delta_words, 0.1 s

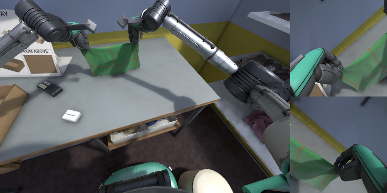R -47 253 518, -16 94 29, -41 -33 85, 0, tips 15 45 122, 21 57 125, 4 55 125, -12 51 122, -28 53 109. L -248 256 447, -5 94 32, 15 33 -93, 0, tips 16 -44 122, 22 -57 125, 4 -54 124, -13 -52 122, -27 -53 109. Base. Head -12 42. Camera 1220, 3 80 60, 100 -4 0

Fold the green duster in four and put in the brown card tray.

R right 5 down 13 near 14 tipaway 1t502513494i500489496m500497499r500500500l500501500 L right 4 down 14 near 13 tipaway 2t501488494i499511496m500503499r500499500l500500500 B500500500
